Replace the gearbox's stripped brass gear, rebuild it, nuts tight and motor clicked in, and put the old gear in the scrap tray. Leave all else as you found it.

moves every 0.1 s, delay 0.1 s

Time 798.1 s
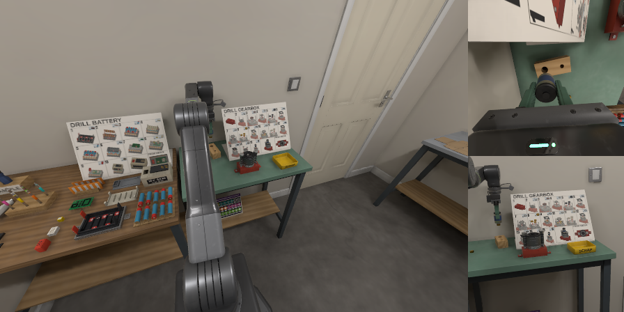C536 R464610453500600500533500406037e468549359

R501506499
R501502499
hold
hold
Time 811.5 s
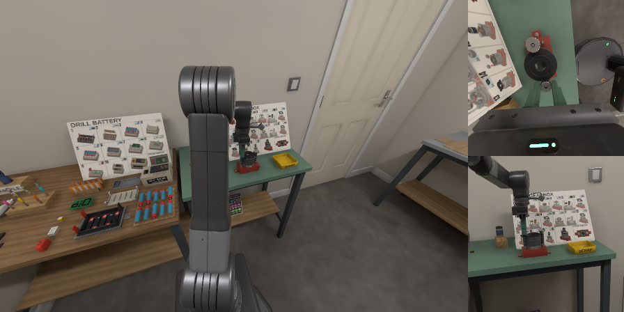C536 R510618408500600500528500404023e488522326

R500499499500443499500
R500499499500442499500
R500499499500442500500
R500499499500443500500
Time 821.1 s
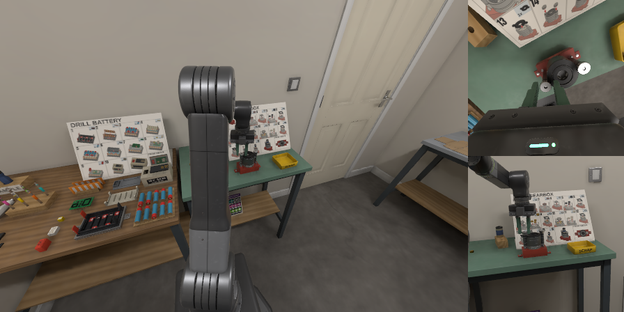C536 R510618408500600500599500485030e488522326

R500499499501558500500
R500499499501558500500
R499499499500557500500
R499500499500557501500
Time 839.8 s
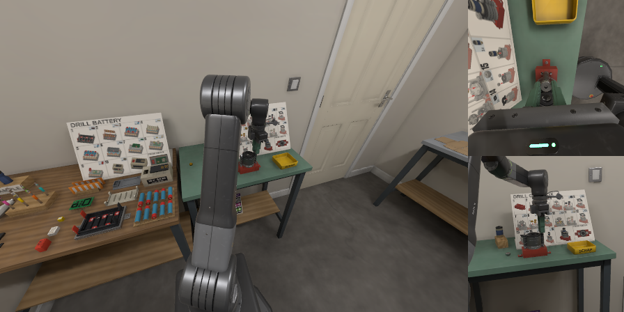C536 R529618415500600500549500413021e496527334

R500499499501442500500
R500499499500442500500
R500499499500442500500
R500499498501441500500
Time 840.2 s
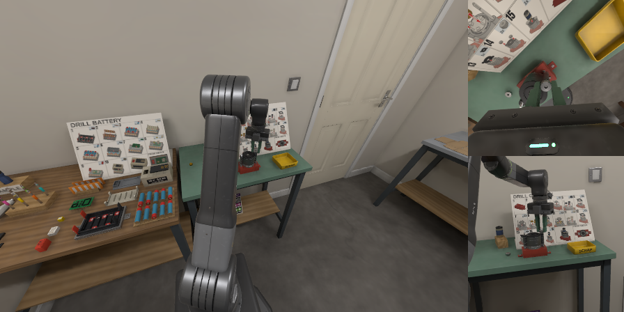C536 R529618415500600500598500480021e496527334

R500499498501441500500
R500499499500442500500
R500499499500442500500
R500499498500442500500
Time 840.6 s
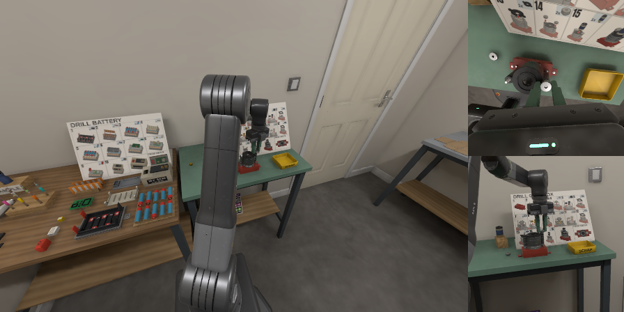C536 R529618415500600500579500561021e496527334

R500499498500442500500
R500499499500441500500
R500499499500441500500
R500499499500442500500
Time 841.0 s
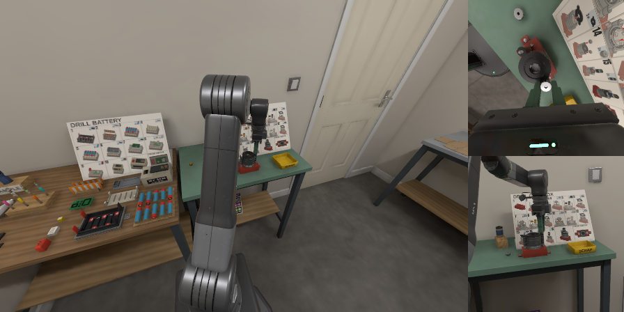C536 R529618415500600500505500600021e496527334

R500499499500442500500
R500499499500442500500
R500499499500445500510
R500499499500465500509
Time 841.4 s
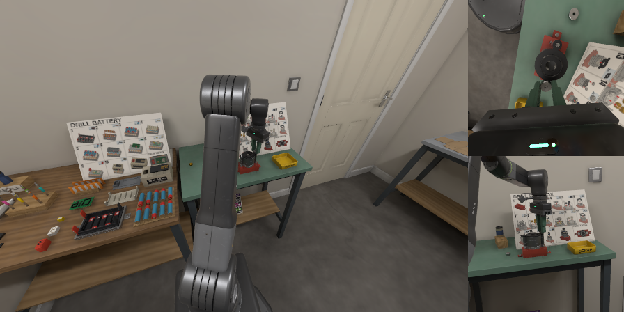C536 R529618415500600500428500569021e496527334

hold
R500499499500498500500
R500499498500504500500
R499499498501524500500
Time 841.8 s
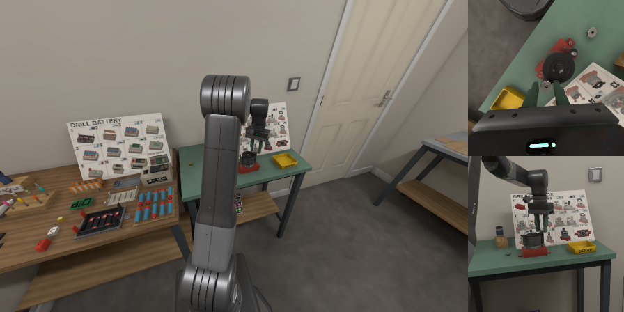C536 R529618415500600500410500544030e496527334

R499499499501545500500
R499499499500555500500
R500499499500557500500
R499499498500557500500
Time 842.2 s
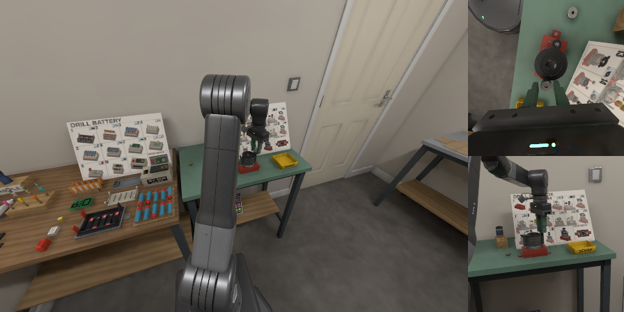C536 R529618415500600500446500584030e496527334

R499499498500557500500
R499499499500558500500
R500499499500558500500
R500499499500557500500
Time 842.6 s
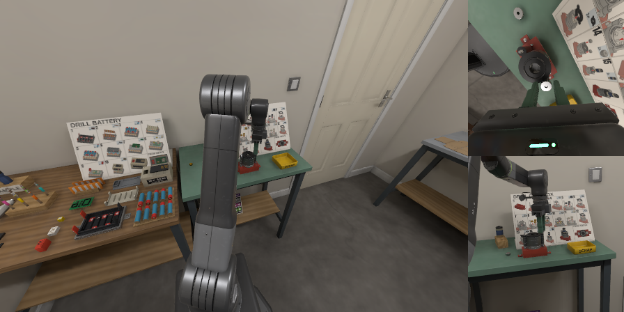C536 R529618415500600500527500596030e496527334

R500499499500557500500
R499499499500557500500
R499499499500557500500
R499500498500558500500
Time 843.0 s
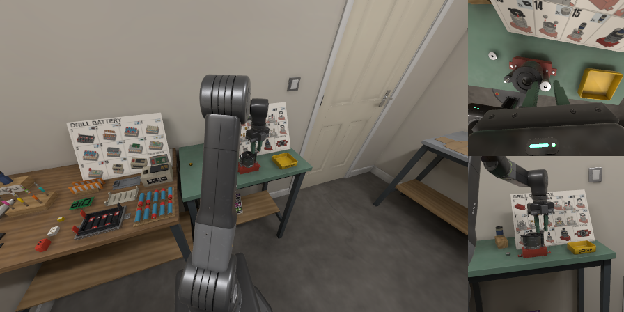C536 R529618415500600500590500544030e496527334

R499500498500558500500
R499499499500557500500
R500498499501557500500
R500499499501557500500
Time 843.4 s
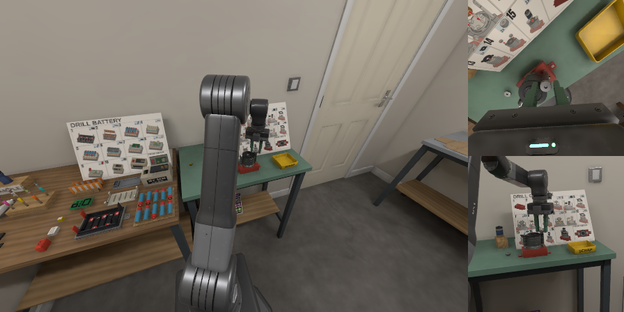C536 R529618415500600500592500462030e496527334

R500499498500557500500
R499499499500558500500
R499499499500558500500
R499499499500557500500
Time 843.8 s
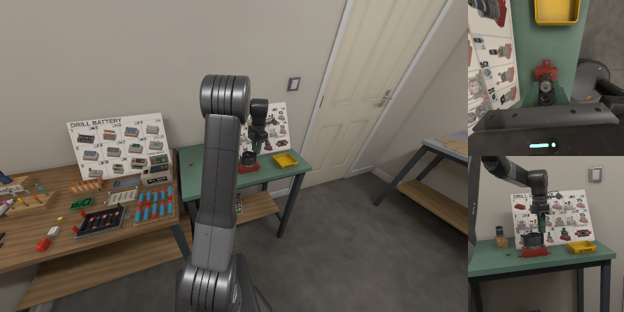C536 R529618415500600500533500405030e496527334

R500499499501557500500
R500499498501557500500
R499499498500557500500
R499499499500558500500
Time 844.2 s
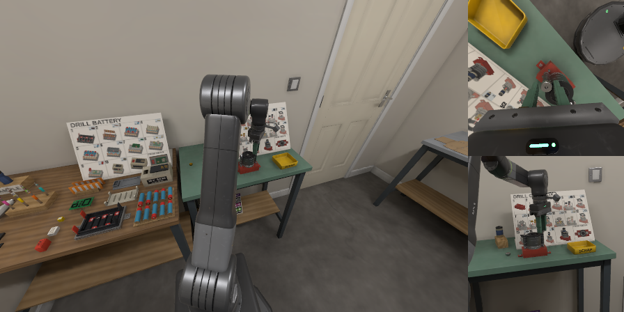C536 R529618414500600500451500413030e496527334

R499500499500554500470
R500499498501534500500
hold
R499499499500502500500
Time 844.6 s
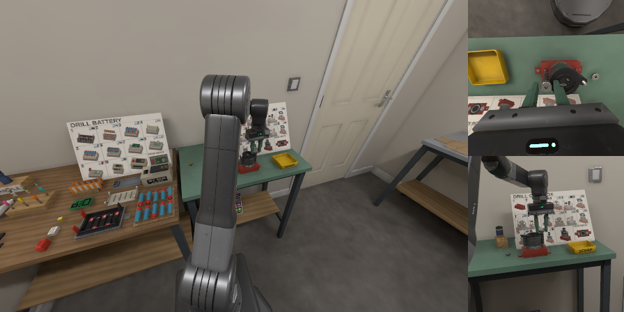C536 R529618414500600500406500466030e496527334

hold
hold
hold
hold
R500499500500476500500
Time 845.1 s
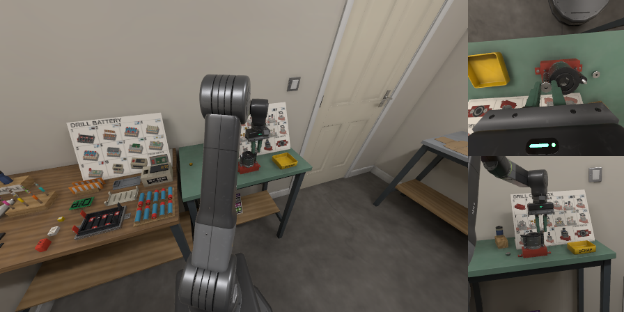C536 R529618414500600500405500468021e496527334

R500499500500453500500
R499499500500443500500
R499499499500442500500
R499499499500441500500
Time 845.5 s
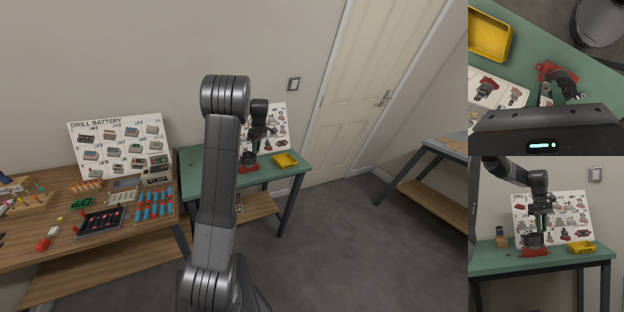C536 R529618415500600500443500418021e496527334

R499499499500442500500
R499499499500442500500
R499499499500442500500
R499499498500443500500
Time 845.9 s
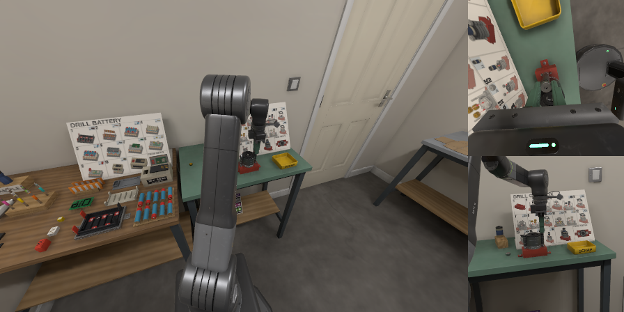C536 R529618415500600500525500403021e496527334

R499499498500443500500
R499499498500443500500
R499499498500442500500
R499499498500442500500
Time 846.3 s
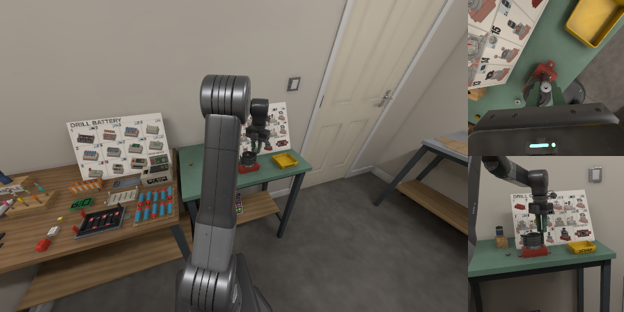C536 R529618415500600500589500454021e496527334

R499499498500443500500
R500499498500443500500
R500499498500443500500
R500499498500443500500
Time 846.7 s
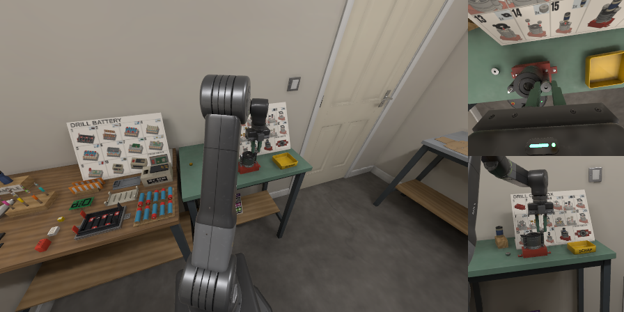C536 R529618415500600500593500537021e496527334

R500499498500442500500
R500499498501442500500
R501499498501443500500
R501499499500443500500
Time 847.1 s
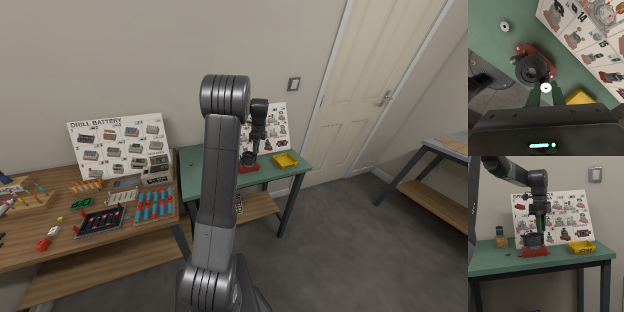C536 R528618414500600500534500594021e496527334

R501499499500442499500
R501499499501442499500
R501499499501443500500
R501499500500443500500
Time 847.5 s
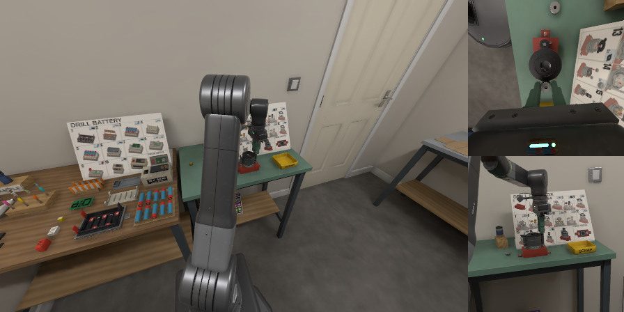C536 R528618414500600500452500588021e496527334

R501499500501446500510
R501499500501466500509
hold
R500500500500498500500
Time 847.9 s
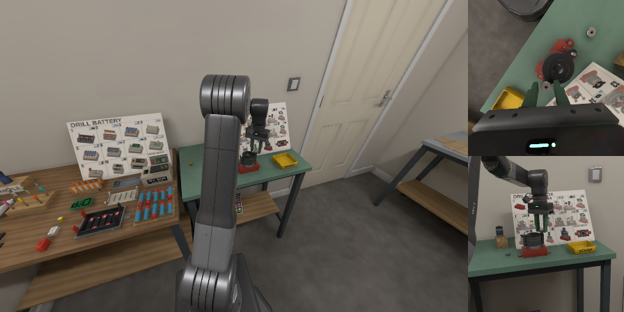C536 R529618415500600500410500544031e496527334

R499499499500504500500
R499499499500524500500
R500499498501545500500
R500499498501555500500
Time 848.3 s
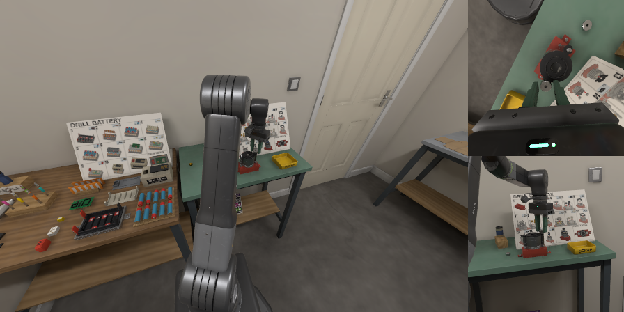C536 R529618415500600500423500564030e496527334

R499499499500557500500
R499499500500557500500
R499499499500557500500
R500499498500557500500
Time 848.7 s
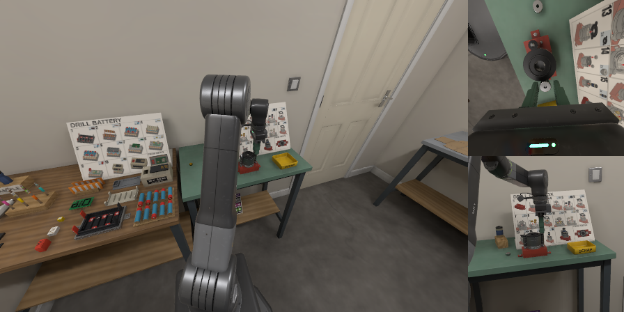C536 R529618415500600500495500600030e496527334

R500499499500558500500
R499499499500558500500
R499499499500557500500
R499499499500557500500
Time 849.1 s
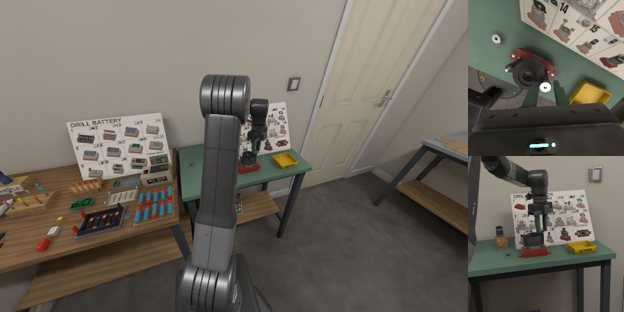C536 R529618415500600500572500569030e496527334

R500499499500557500500
R499499498500557500500
R499499498500558500500
R499499499500558500500
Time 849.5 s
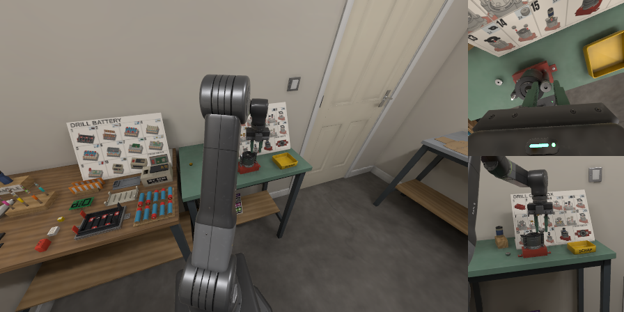C536 R529618415500600500600500493030e496527334

R500499499500557500500
R500499499500557500500
R500499499501557500500
R499499499501557500500
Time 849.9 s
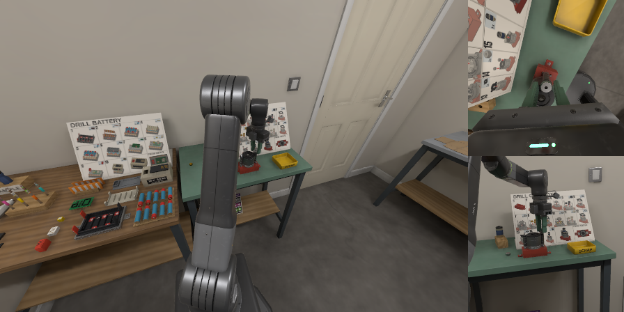C536 R529618415500600500560499420030e496527334

R499499498500558500500
R499499499500558500500
R499500499500557500500
R499499499501557500500
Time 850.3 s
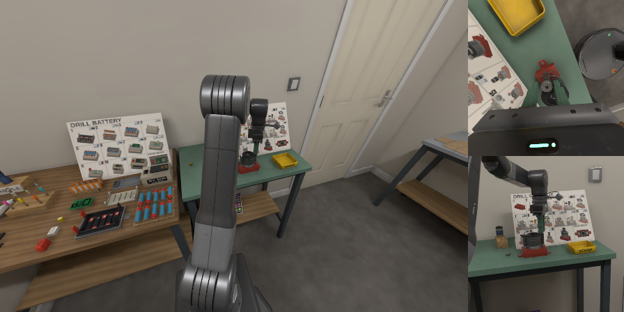C536 R529618415500600500480500402030e496527334

R500499499501557500500
R500499498500557500500
R499499499500554500470
R499499499500534500500
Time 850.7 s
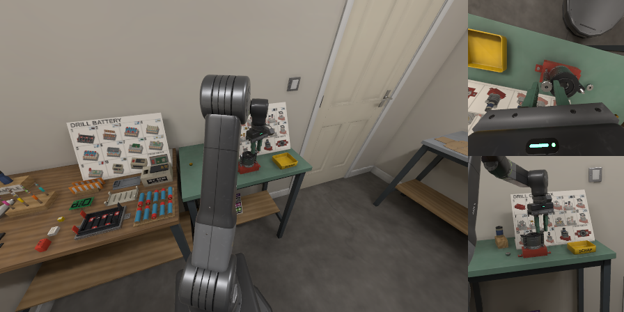C536 R529618415500600500414500449030e496527334

R499499499500513500500
hold
R500499499
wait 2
R500499499501476500500
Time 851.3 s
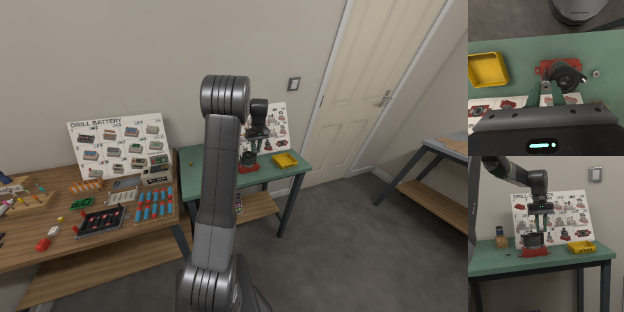C536 R528618415500600500405500468021e496527334

R500499499501453500500
R500499499500443500500
R500499499500442500500
R501499499500442500500
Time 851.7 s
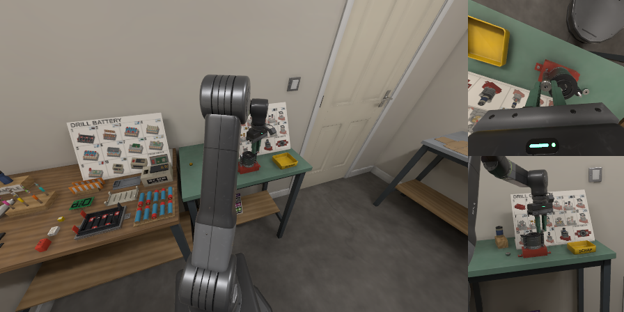C536 R528618415500600500436500424021e496527334

R501499499500443500500
R501499500501443500500
R501499500501442500500
R501499500501442500500
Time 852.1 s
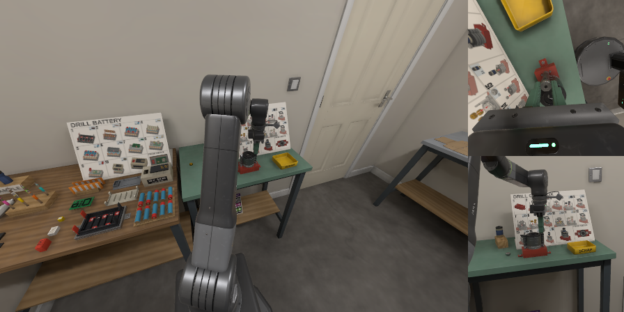C536 R528618415500600500514500401021e496527334

R501499500501442500500
R501499501501442500500
R500499501501443500500
R500499501501443500500
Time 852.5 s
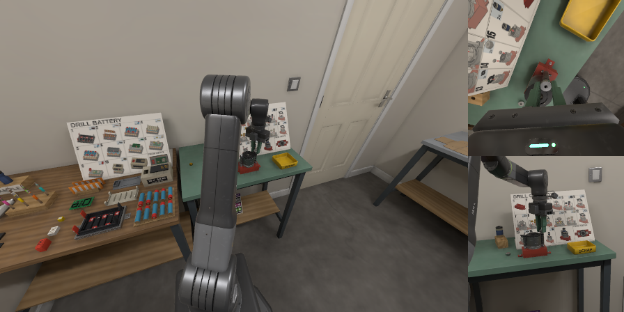C536 R528618414500600499584500446021e496527334

R500499501501442500500
R500499501501442500500
R500499500501442500500
R500499500501442500500
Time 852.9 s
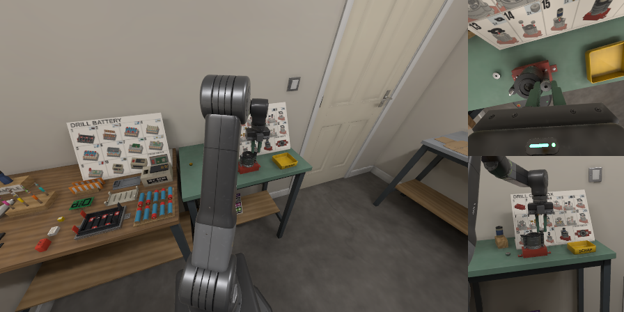C536 R529618415500600499596500526021e496527334

R499499500501443500500
R499499500501443500500
R499499500500442500500
R499499500500442500500
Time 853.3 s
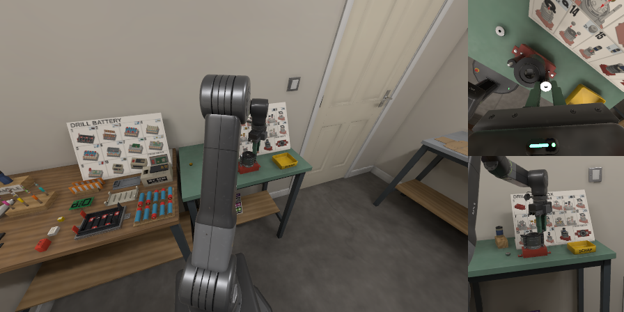C536 R529618415500600500545500590021e496527334

R499499500500442500500
R499499499500443500500
R499499499500443500500
R499499499500443500500
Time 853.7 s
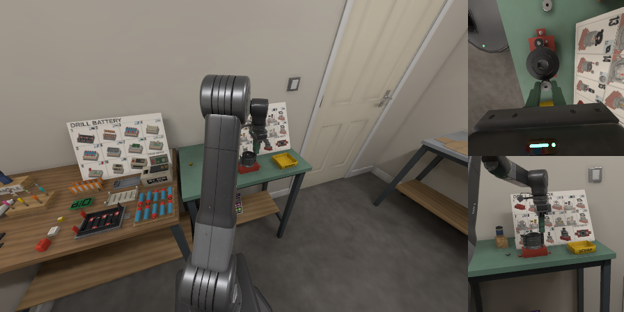C536 R529618415500600500462500593021e496527334

R499499499500446500510
R499499499500466500509
R499499498500487500500
hold
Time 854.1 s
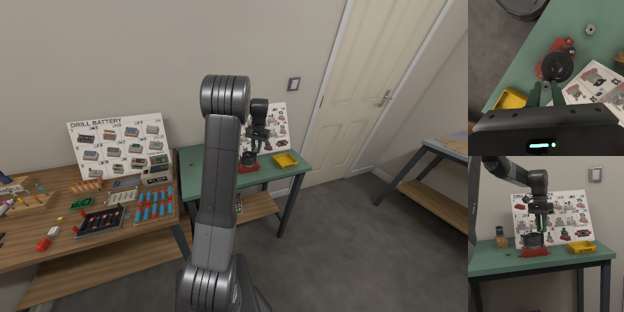C536 R529618415500600500411500546021e496527334

hold
hold
R500499499500504500500
R500499499500524500500
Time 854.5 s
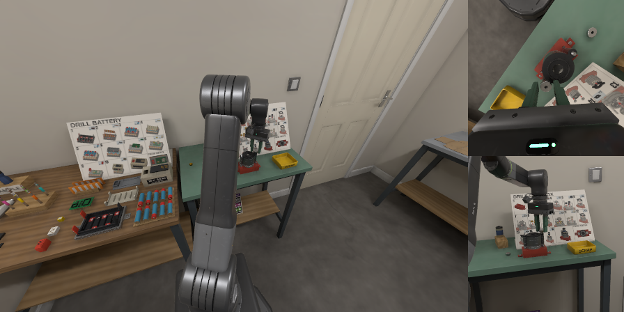C536 R529618415500600500410500544030e496527334

R499499499500545500500
R499499499500555500500
R499499498500557500500
R500499498500557500500
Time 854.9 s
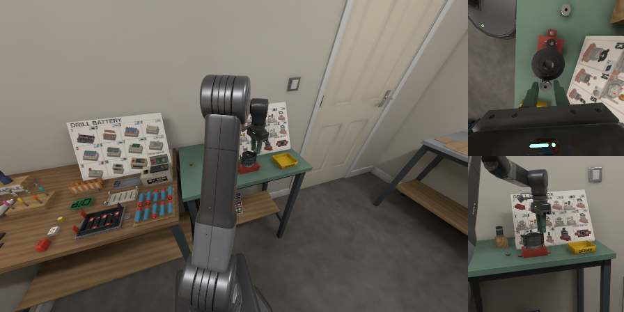C536 R529618415500600500455500589030e496527334

R500499499500557500500
R500499499500558500500
R499500499500558500500
R499499498500557500500
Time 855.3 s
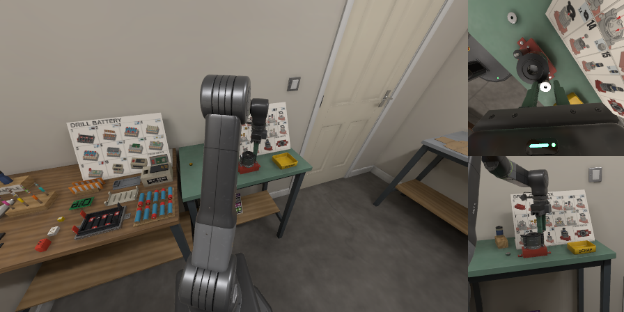C536 R529618415500600500537500593030e496527334

R499499498500557500500
R500499498500557500500
R500499499500557500500
R499499499500558500500
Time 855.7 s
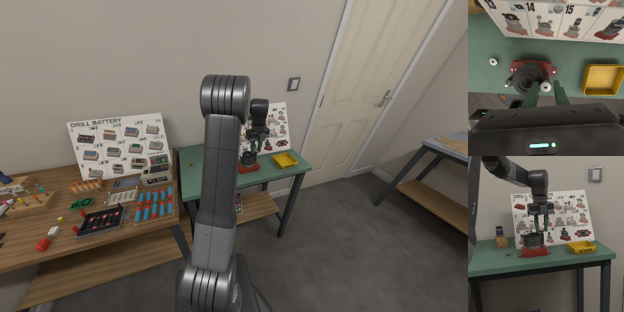C536 R529618415500600500594500534030e496527334

R499499499500558500500
R499499498500557500500
R500499499500557500500
R500499499500557500500
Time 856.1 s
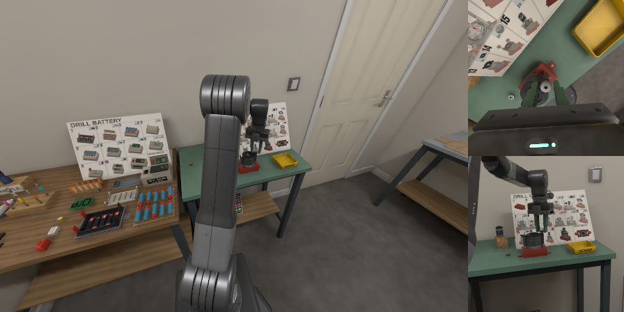C536 R529618415500600500588500452030e496527334

R500499499500557500500
R499499498500558500500
R499499498500558500500
R499499498500557500500
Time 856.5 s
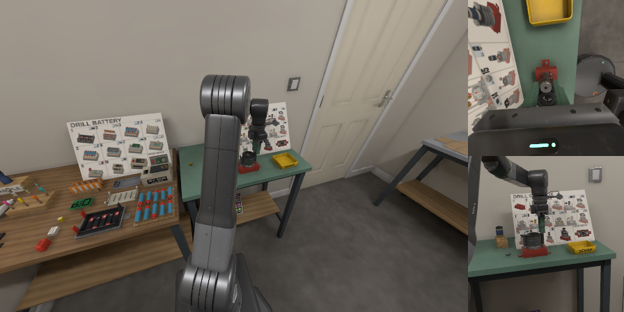C536 R529618415500600500522500402030e496527334

R500499499500557500500
R500499499501557500500
R499499499501557500500
R499499498500558500500
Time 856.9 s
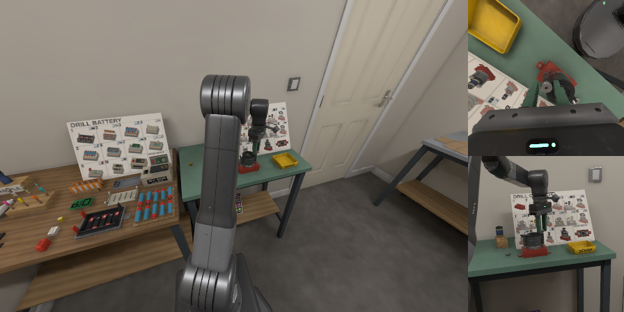C536 R529618415500600500442500418030e496527334

R499499499500554500470
R500499499500534500500
hold
R499499498500502500500
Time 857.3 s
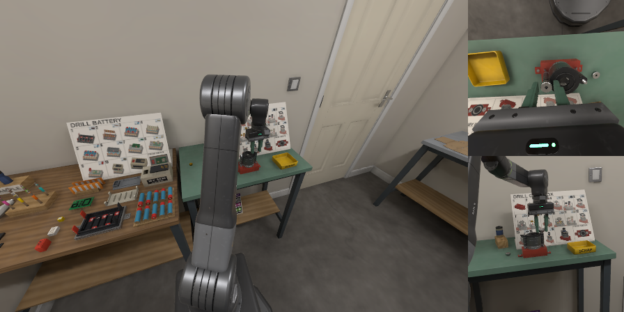C536 R529618415500600500405500467026e496527334

R500499499
hold
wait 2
R500499499500476500500
R500499499500453500500
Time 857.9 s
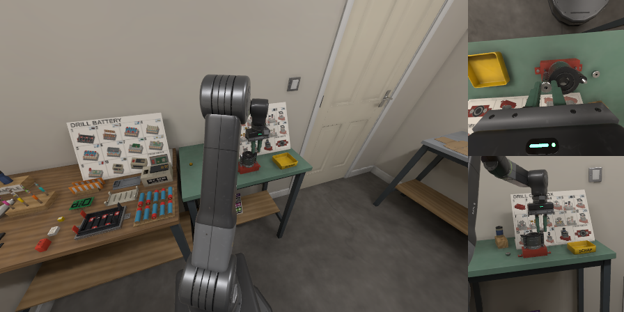C536 R529618415500600500407500464021e496527334

R500499499500443500500
R500499499500443500500
R500499499500443500500
R500499499500443500500
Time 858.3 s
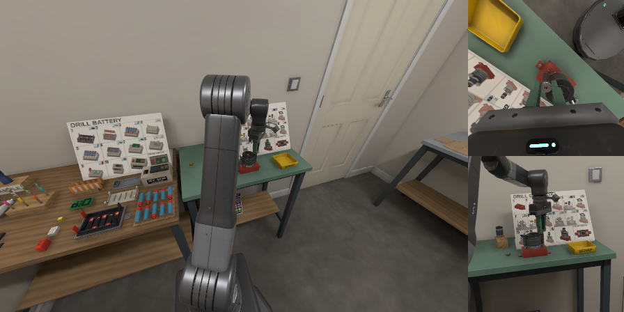C536 R529618415500600500463500407021e496527334

R500499498500442500500
R500499498500442500500
R500499498500443500500
R500499498500443500500
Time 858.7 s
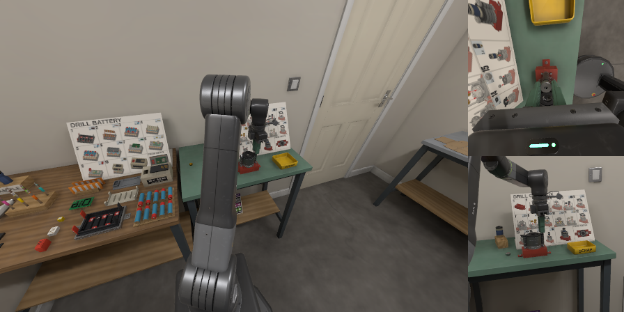C536 R529618415500600500545500411021e496527334

R500499498500442500500
R500499498500442500500
R500499498500443500500
R500499498500443500500
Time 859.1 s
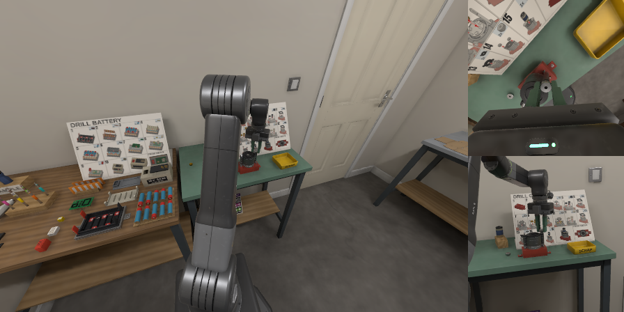C536 R529618415500600500597500475021e496527334

R500499498500443500500
R500499498500443499500
R500499498500442499500
R500499498500442500500
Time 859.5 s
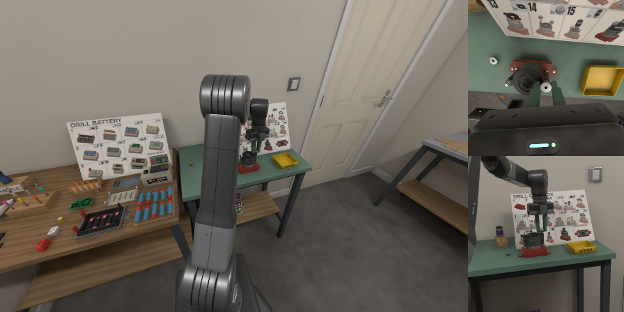C536 R529618415500600500583500555021e496527334

R500499498500443500500
R500499498500443500500
R500499498500442500500
R501499498500442500500
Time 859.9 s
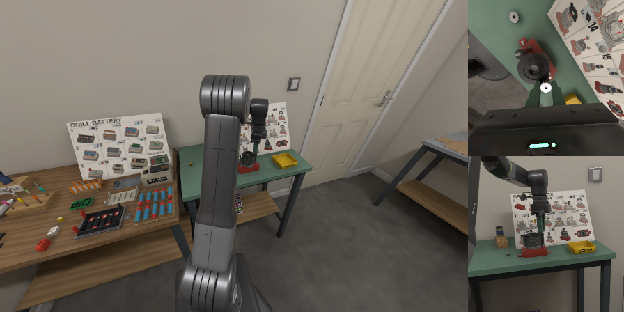C536 R528618414500600500514500599021e496527334

R501499498500443500500
R500499499500443500500
R500499499500443499500
R500499499500446500510
